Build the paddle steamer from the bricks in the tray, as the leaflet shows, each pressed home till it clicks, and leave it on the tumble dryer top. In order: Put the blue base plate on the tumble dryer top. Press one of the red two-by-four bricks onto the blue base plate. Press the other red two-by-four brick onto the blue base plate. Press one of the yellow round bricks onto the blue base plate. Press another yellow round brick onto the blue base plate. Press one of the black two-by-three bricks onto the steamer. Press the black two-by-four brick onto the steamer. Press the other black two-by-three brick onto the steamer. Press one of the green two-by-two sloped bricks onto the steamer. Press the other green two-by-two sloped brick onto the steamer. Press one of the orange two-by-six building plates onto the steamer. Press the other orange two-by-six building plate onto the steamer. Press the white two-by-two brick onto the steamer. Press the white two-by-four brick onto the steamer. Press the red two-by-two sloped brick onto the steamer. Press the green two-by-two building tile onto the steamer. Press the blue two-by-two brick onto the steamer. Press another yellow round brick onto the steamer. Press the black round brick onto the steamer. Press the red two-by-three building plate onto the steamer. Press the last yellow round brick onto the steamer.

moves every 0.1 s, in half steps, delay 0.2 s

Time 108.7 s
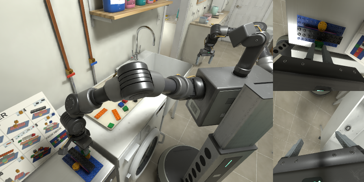C540 R652652533500600500401500486110e700571495 L442668337500600500418500557024e500567340

L499510498
L502510499
L502510499
L500512500
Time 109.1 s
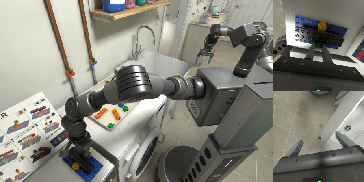C540 R652652533500600500401500486110e700571495 L442672337500600500418500557024e499569339

L500514500
L500520500
L500522500
L500520500
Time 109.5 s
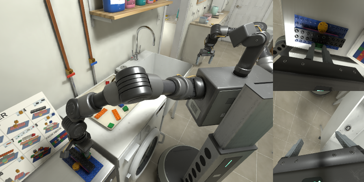C540 R652652533500600500401500486110e700571495 L442673337500600500417500557024e498570339

hold
hold
L500510500
L500500500499500498510
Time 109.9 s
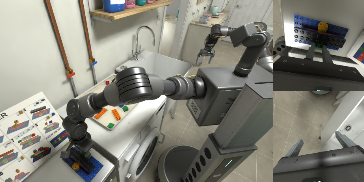C540 R652652533499600500401499486110e700571495 L442673337499600500417499556024e498570338

L500498500499500498508
hold
hold
L503494501
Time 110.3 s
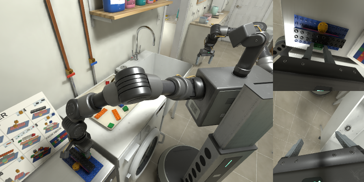C540 R652652533500600500401500486110e700571495 L442673337500600500417500556032e498570339

L503466501
L506438510500502500500
L526450550500508500500
L550482592500514500500
